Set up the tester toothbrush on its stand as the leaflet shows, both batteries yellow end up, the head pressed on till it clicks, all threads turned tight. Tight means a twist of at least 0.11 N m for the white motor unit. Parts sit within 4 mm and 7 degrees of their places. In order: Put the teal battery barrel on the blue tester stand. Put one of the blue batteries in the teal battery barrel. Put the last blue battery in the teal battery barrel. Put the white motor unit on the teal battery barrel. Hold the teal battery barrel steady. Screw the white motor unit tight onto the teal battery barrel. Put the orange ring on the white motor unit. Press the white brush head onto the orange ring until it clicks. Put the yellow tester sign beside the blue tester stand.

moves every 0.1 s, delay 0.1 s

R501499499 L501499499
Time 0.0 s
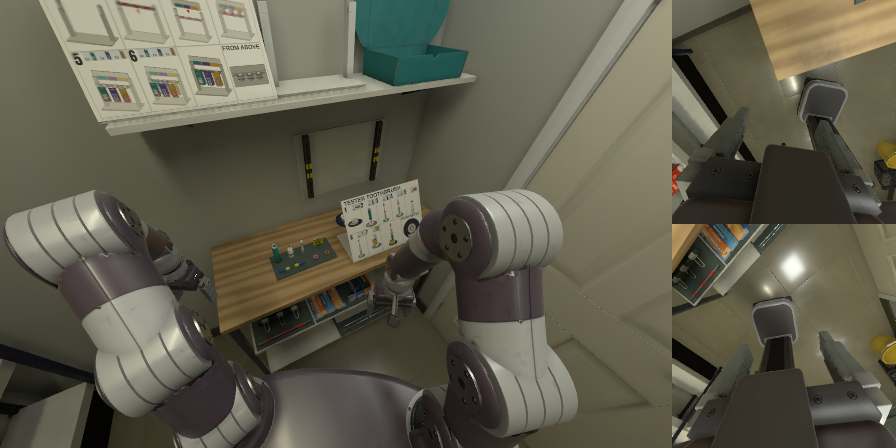C545 R540663325500600500600500494094e546544293 L401655332500600499600500493094e431547295

B502498502
B509495508
B518490516
B526484524
B534480531
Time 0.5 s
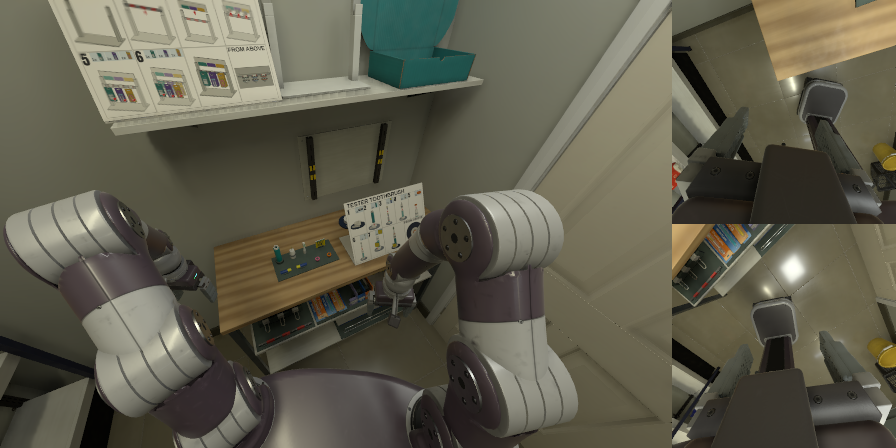C544 R541662326500600501600500494094e546544293 L401655333501600500600499493094e431547296

B541476537
B547473543
B552471547
B556469550
B557468552
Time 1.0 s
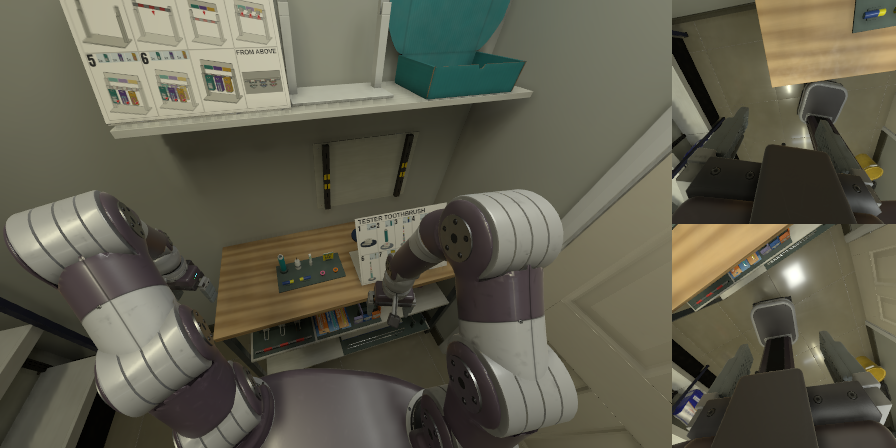C544 R540662325500600500600500494094e544544290 L401655332501600499600499493094e429547294

B558468552
B557468551
B554469549
B550472546
B545475541
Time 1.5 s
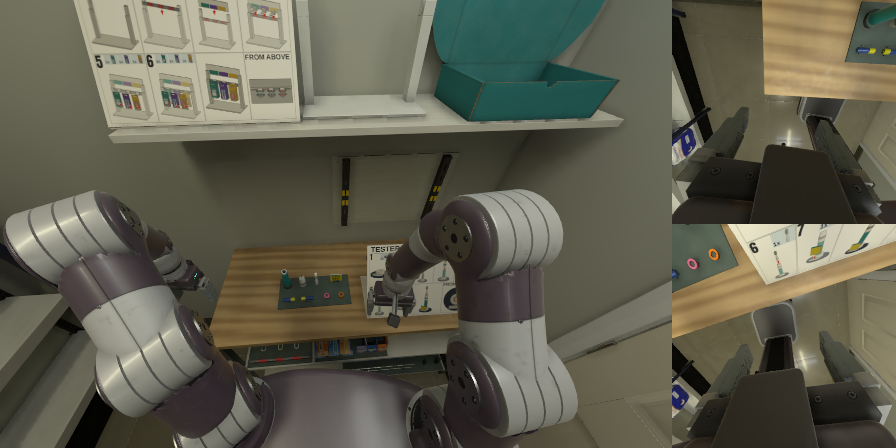C545 R540663325500600500600500494094e544544289 L400655332500600499600500493094e429547293

B539477535
B532481529
B524486522
B515491514
hold
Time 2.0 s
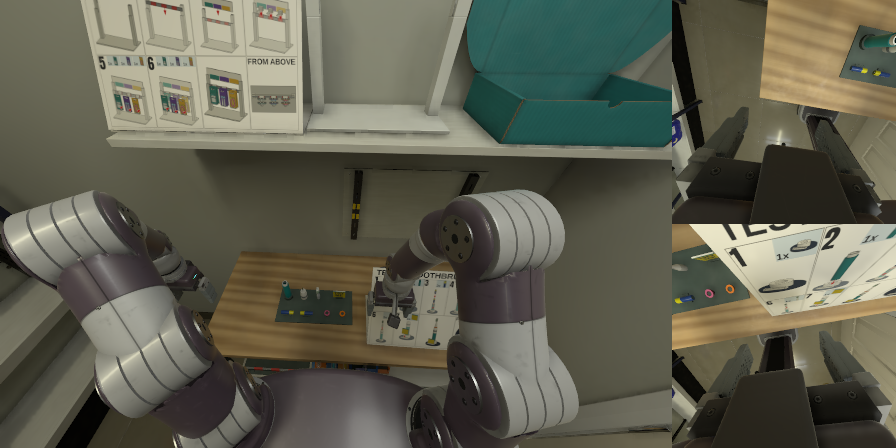C545 R540663324500600500600500494094e544543290 L400655331500600499600500493094e429546293

hold
hold
hold
hold
hold
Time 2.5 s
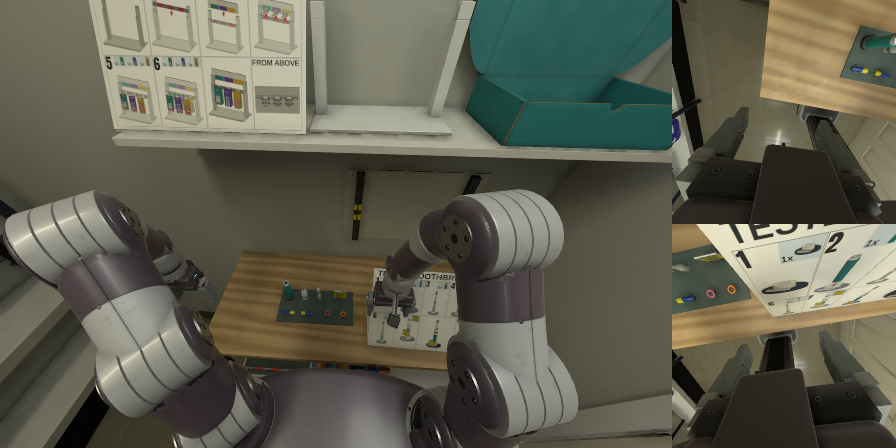C544 R540662325500600500600500494094e546544293 L401655332501600499600499493094e431547296

hold
hold
hold
L511502505503505499500
L523506514507511498500
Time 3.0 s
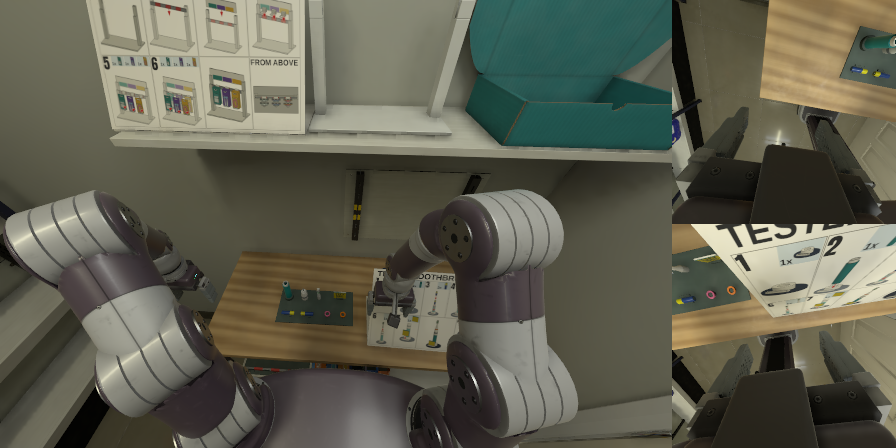C544 R540662325500600500600500494094e546544293 L401655333501600500600499492094e431547295

L535510522510517496500
L544513526512521494495
L546514528514523493500
L545515527514523493488
L543515526513521493500
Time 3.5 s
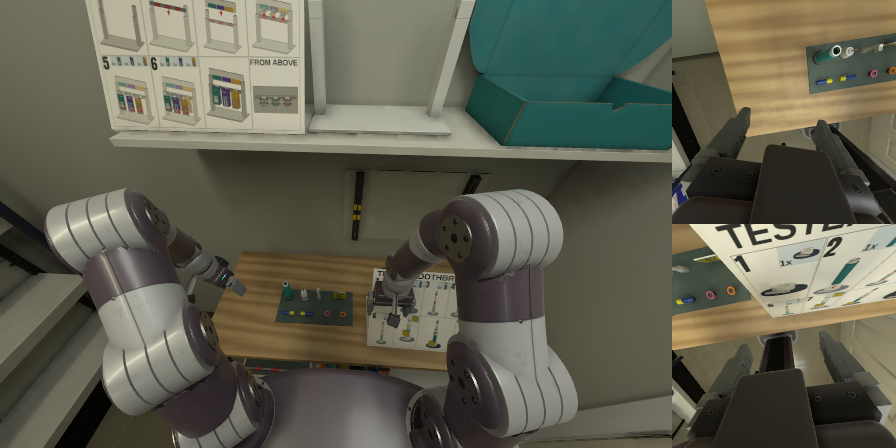C545 R540662325500600500600500494094e545544293 L422662345514598517590495457078e434549299

L543516525513520492485
L544518525513520491500
L545520525514520490482
L544523524514519490500
L540525522513517490500
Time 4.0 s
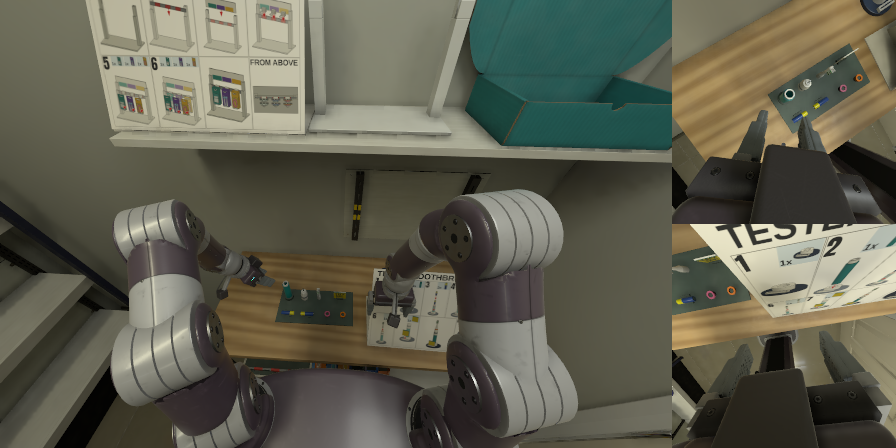C545 R540662325500600500600500494094e545544293 L446673359537588528566496425044e437560309

L530523516511513492500
L518520509508508494500
L509513503505504496500
L503506499
L501502499
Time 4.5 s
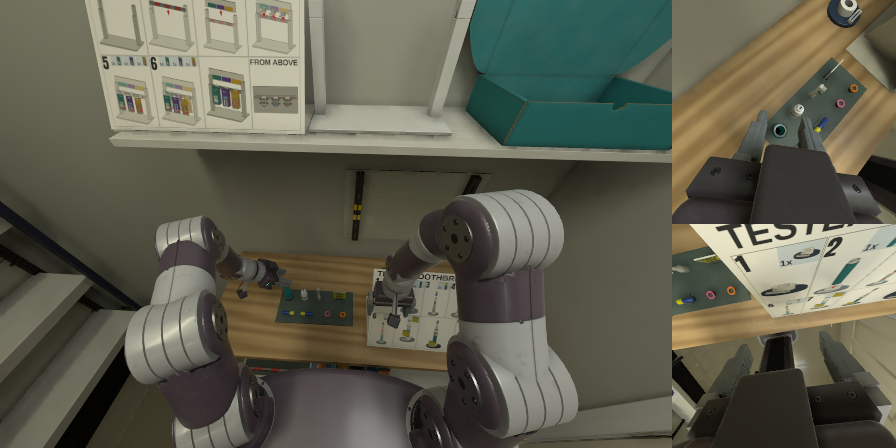C545 R540662325500600500600500494094e545544292 L458684365553579532552500415044e437576317

hold
hold
L500499499
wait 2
L501498498
hold
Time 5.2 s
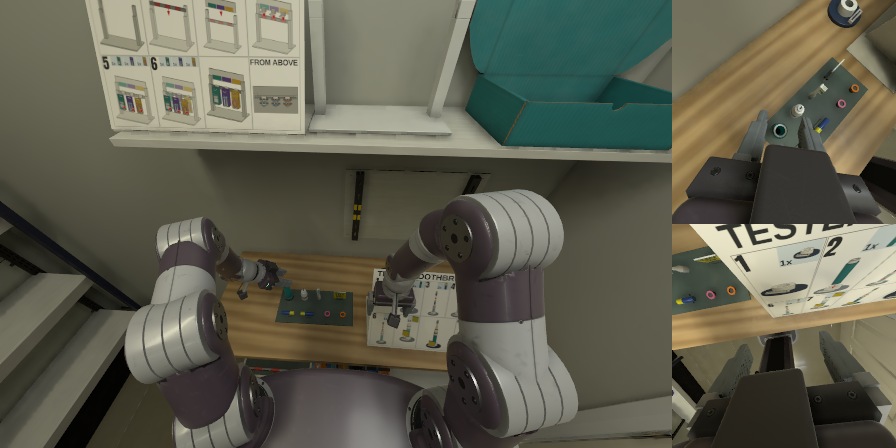C545 R540662325500600500600500494094e545544293 L458685365553579532552500415044e437577318

hold
hold
L500506499
L499513499
L499520500500499500500
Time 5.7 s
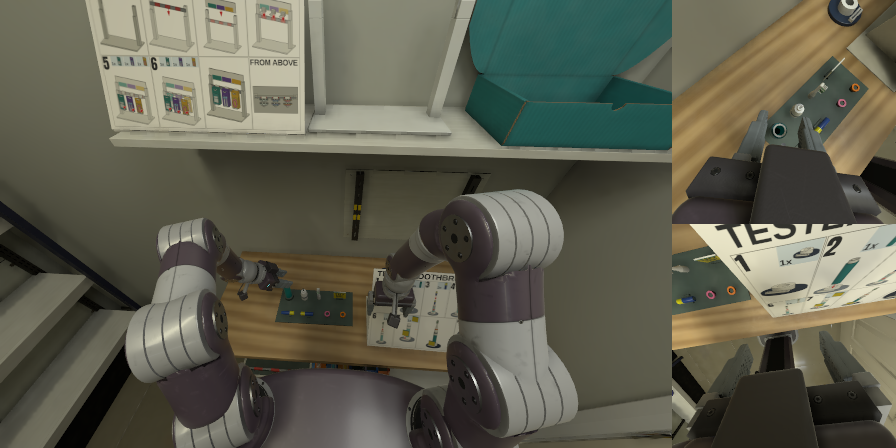C545 R540662325500600500600500494094e545544293 L458687365553579532552500415044e437578318

L500524499
L501522499
L500516499
L500510498
L501505498
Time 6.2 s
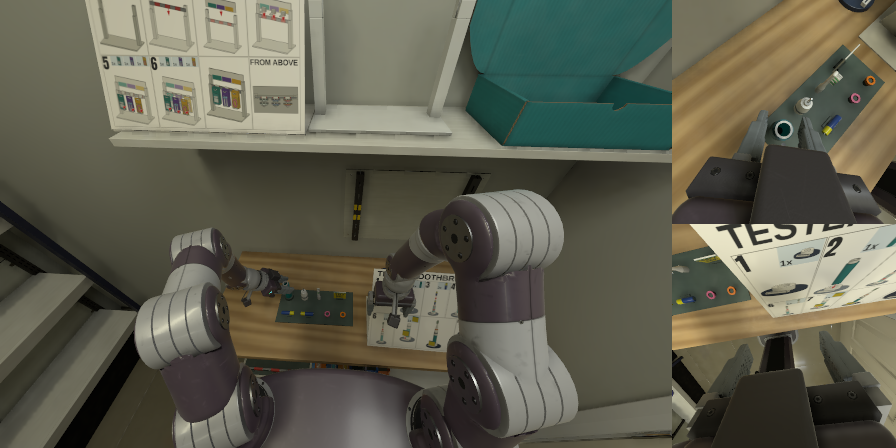C545 R540662325500600500600500494094e546544292 L457698365553579532553500415044e435588321

L501501499
hold
L500499500500500500460
L500499499500500500460
L500500499500500500470
